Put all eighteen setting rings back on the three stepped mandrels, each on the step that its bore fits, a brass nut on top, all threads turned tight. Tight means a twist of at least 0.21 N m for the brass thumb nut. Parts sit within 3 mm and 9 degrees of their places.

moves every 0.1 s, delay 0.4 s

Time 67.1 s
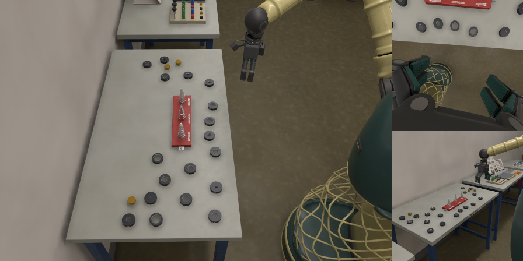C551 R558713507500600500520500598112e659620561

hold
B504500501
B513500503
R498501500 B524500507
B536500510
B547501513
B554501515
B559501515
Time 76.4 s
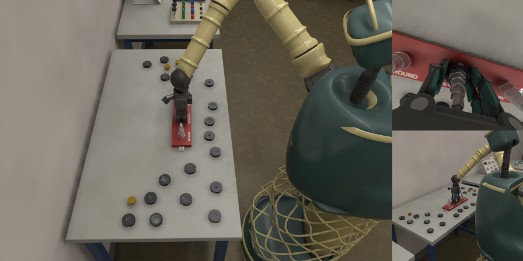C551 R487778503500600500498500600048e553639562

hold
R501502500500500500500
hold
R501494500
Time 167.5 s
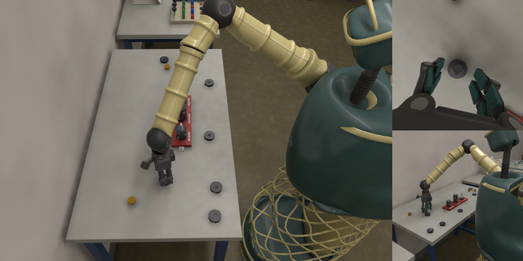C551 R471773420500600500466500594066e522643500

R500499501
hold
hold
hold
R502510499
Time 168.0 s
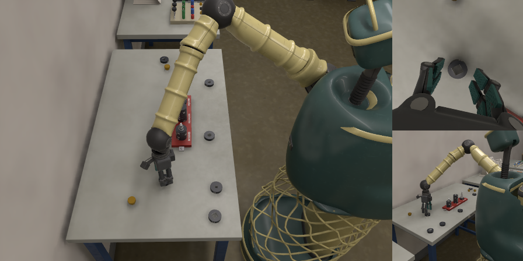C551 R471773421500600500466500594066e522643501

R502520499
R502522499
R501517499e494510496
R501509500
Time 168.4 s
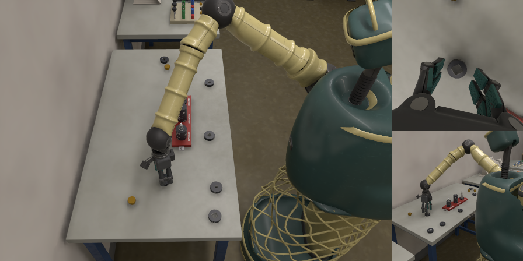C551 R471774421500600500467500594066e521643500

R500503500
R500500500
hold
R500500500500500500460
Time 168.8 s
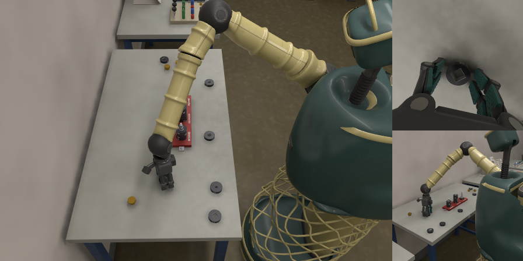C551 R471782420500600500467500594066e519647498

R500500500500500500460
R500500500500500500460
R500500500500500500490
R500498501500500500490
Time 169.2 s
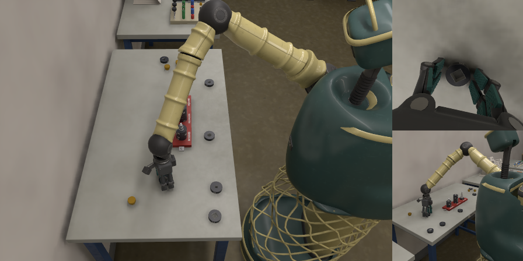C551 R471782420500600500467500594062e519647498

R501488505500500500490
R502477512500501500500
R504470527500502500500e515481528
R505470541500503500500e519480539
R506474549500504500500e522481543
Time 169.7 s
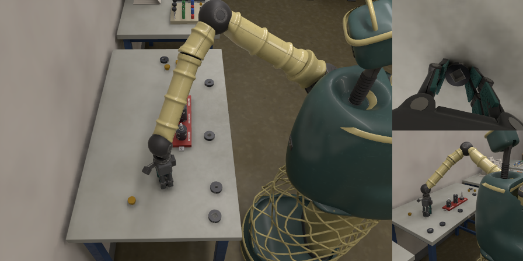C551 R471782421500600500467500594048e520646499

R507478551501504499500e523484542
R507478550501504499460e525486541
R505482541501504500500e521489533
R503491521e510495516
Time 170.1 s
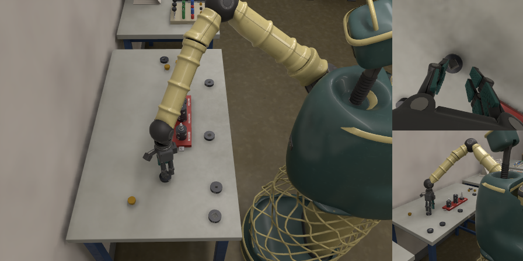C551 R473769434499600499470500595048e528637514

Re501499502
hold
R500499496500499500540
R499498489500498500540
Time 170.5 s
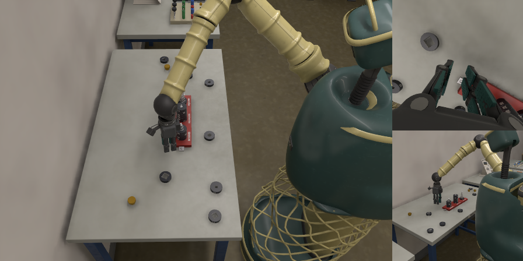C551 R476761453499600500475500597007e536632528

R496501477500496499540
R494508462500495499540e482510473
R493514453500495500531e478514465
R493518452500495500500e478516461
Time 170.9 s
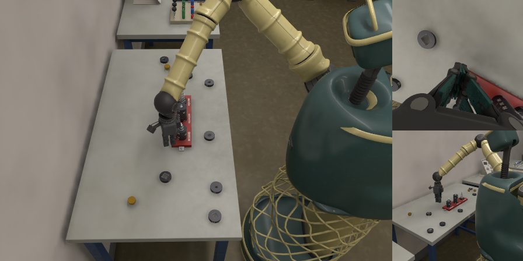C551 R476761452499600500475500597002e536632526

R494520457500495500500e480517464
R496521469500495501500e484516474
R497518482499496501500e489512485
R499510492e494507493
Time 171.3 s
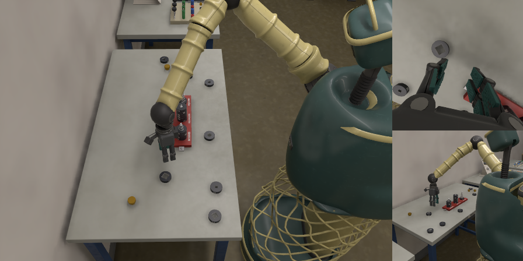C551 R473765436501600500468500595066e527638512

hold
R501500500
hold
hold
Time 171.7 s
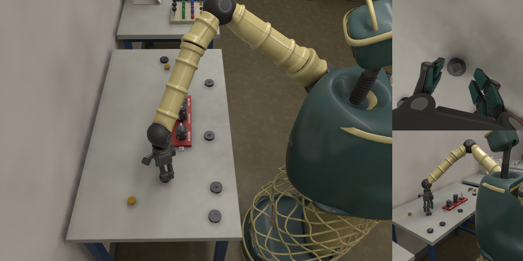C551 R471773424500600500462500592066e522643504

R500510502500504500500
R501519502500508500500
R501521501500507500500
R501516500500504500500
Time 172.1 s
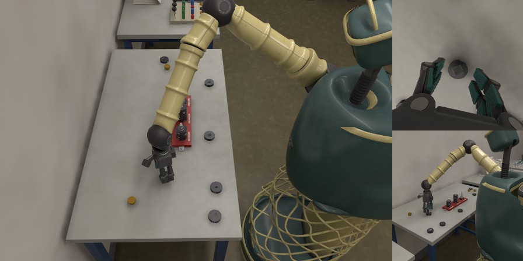C551 R471773424500600500462500592066e522643504

R501509500500502500500
hold
hold
hold
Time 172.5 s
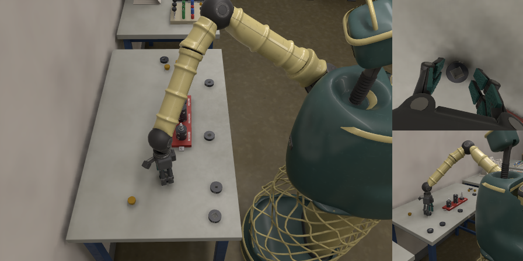C551 R471781424500600500470500595066e520645501

R500500500500500500460
R500500500500500500460
R500500500500500500460
R500499500500500500460
R500500500500500500490e499502502
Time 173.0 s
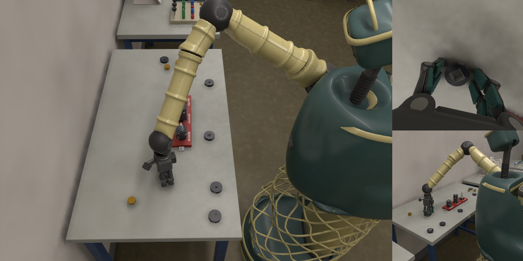C551 R471782425500600500471500596066e520646500

R500500499500500500490e499502502
R500493502500500500490e502497504
R501482505e507490509
R502473516500501500500e513484520
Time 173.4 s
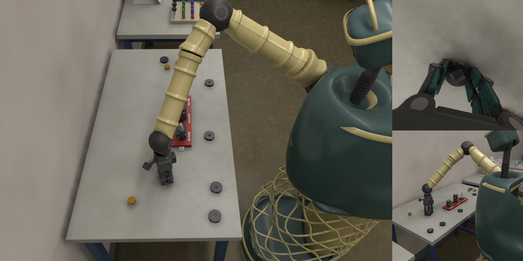C551 R471782425500600500471500596048e520646501

R505470532500502500500e518481531
R506472544500503500500e522481540
R506475549500504500500e523483542
R506477550501504499500e524485541
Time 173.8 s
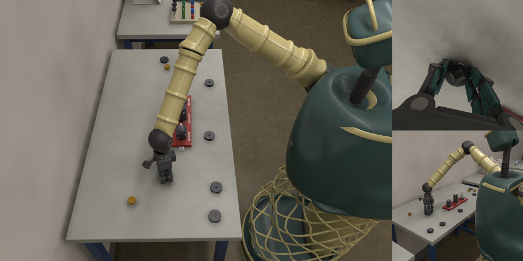C551 R472777426500600500471500596048e523642505

R507478550501504499500e526486540
R507478550501504500500e528487540
R507478551501505500500e529489540
R507478551501505500500
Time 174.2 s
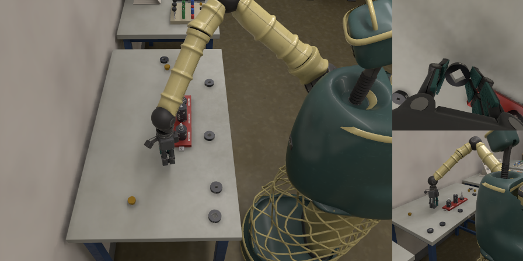C551 R474766445500600500476500597048e533634523

R506478550500505499500
R507479550500505499500e531495538
R506482552501505500500e531497537
R506486554501504500500e531500535
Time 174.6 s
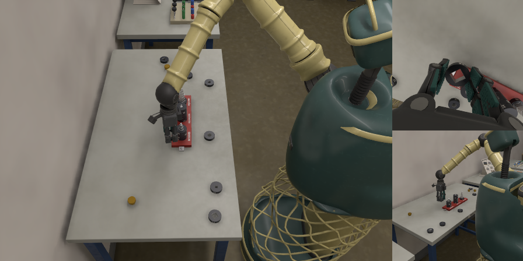C551 R477757466499600500482500598048e546629540

R507492554501504499500e530503533
R508497555501504499500e528506532
R507499555501504500500e528507531
R507500555501504500500e528508530
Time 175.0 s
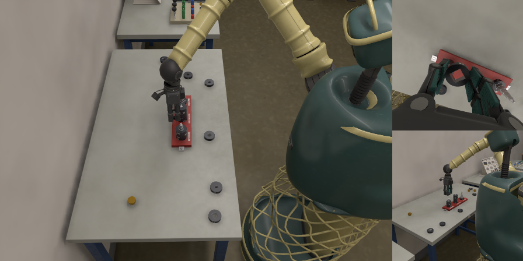C551 R480748488499600499489500599048e560628557

R508501554501504500500e527510529
R507504547e522511525
R505511534e512510516
R502512520e504507508
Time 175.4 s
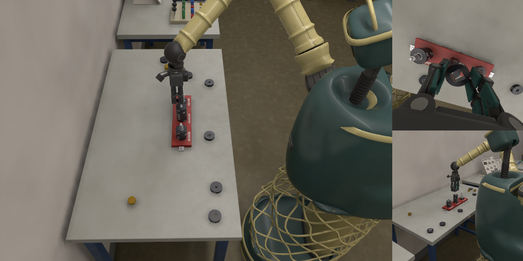C551 R484747512500600499495501600048e572631571

Re500503502
hold
hold
R501499500
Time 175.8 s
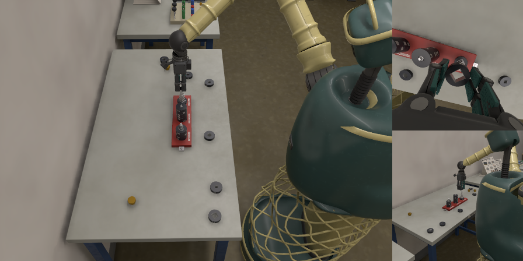C551 R486750529500600499498501600048e579636579

R501505500
R502515499500501500500
R502525499
R501533499e485512500
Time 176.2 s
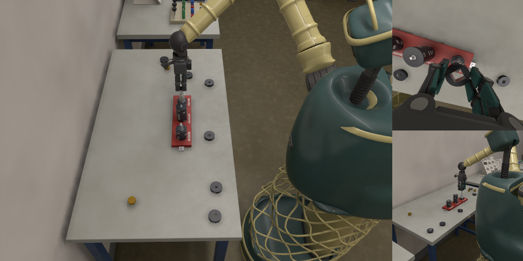C551 R486751530500600500498500600048e579636579

R500535499e483514501
R500531500e485512499
R500523500e489508499
R501514499
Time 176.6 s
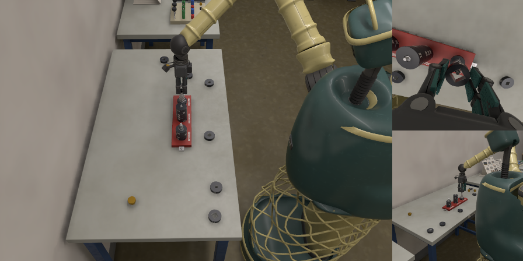C551 R487759530500600500499500600048e575638579

R501509499
R500508499
R500506499
hold
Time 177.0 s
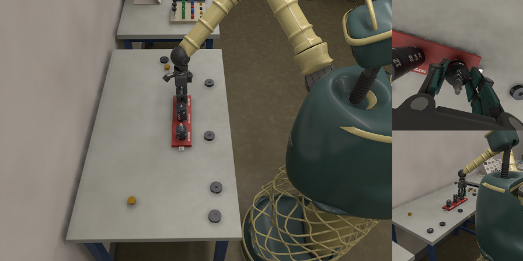C551 R487771530500600500499500600048e569642578

R501502500
hold
hold
R501503499500500500518
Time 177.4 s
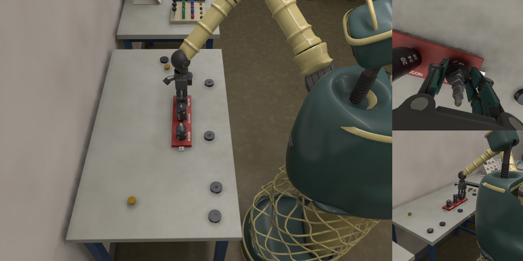C551 R487774530500600500498500600048e568643578

hold
R500502500
hold
R500492499
R500482499
R500469499e516491503
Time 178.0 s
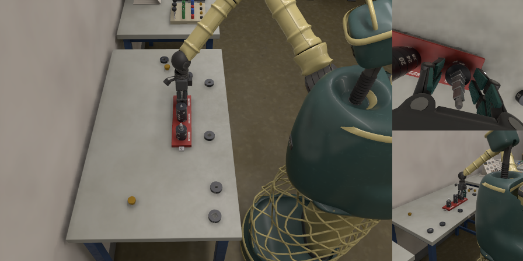C551 R487775530500600500498500600066e568643578

R501457499e521488504
R504454494e521484501
R510461485e517482496
R517474473e510483491
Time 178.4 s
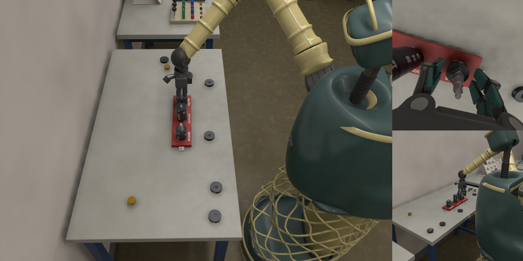C551 R487768530500600500498500600066e572641578

R523488462e503484487
R526499457e497485483
R527506456e492486481
R527512457e488488480
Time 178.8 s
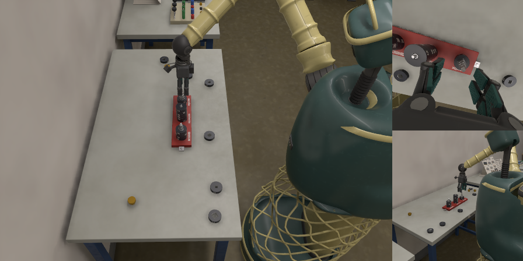C551 R491752524499600500499500600066e579633577

R527518459e483490478
R526521460e479491476
R525522459e476492472
R525524459
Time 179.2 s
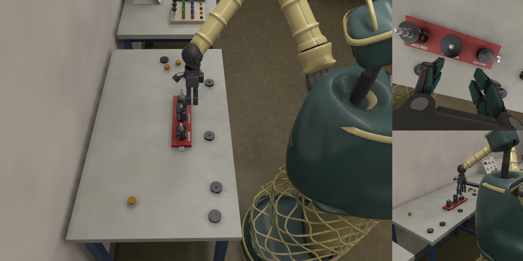C551 R502754506499600501499499600066e576627569

R526525461
R521524468499499499500
R514524478e476503477
R507519489
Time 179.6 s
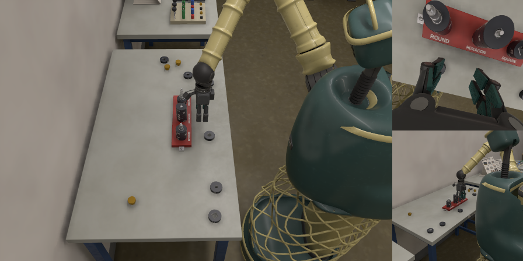C551 R513763489500600501499499600066e566622556

hold
hold
hold
hold
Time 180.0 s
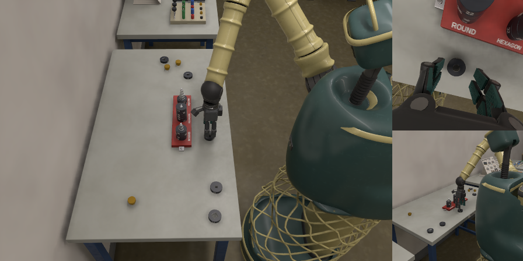C551 R520773479500600501498499600066e556622544

hold
hold
R500501499
R499501499
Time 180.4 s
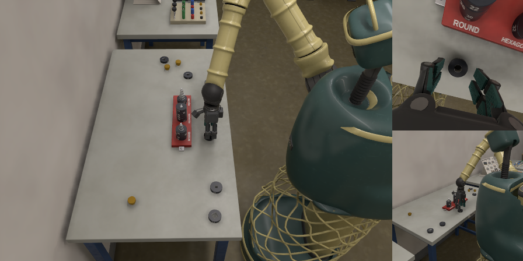C551 R520773479500600500498500600066e556622544

hold
hold
hold
R500509500
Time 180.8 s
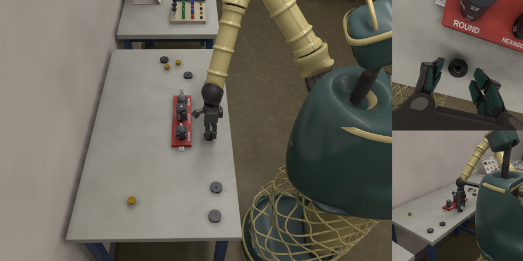C551 R520774479500600500498500600066e556622543

R500519501
R500521500e484508491
R500516500
R500508500
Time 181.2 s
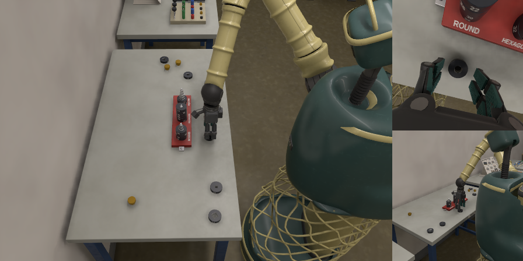C551 R520775479500600500498500600066e554623543

R500502500
hold
hold
R500500500500500500460
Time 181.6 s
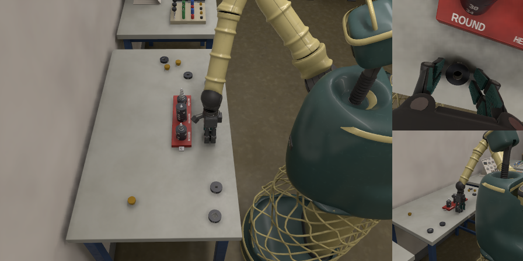C551 R519782479501600500498500600066e549625539

R500500499500500500460
R500500499500500500460
R500500500500500500460
R500500500500500500490
R500500500500500500490
